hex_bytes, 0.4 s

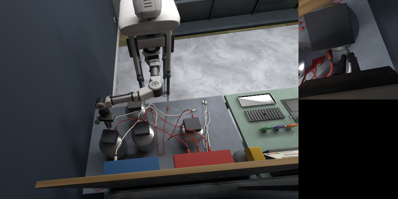R -381 945 389, -4 95 -30, -99 -1 12, 15. Base. Camera 1910, -8 84 54, 100 9 0

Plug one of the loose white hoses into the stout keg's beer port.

87C7FD824800800800FF27FC8017FF
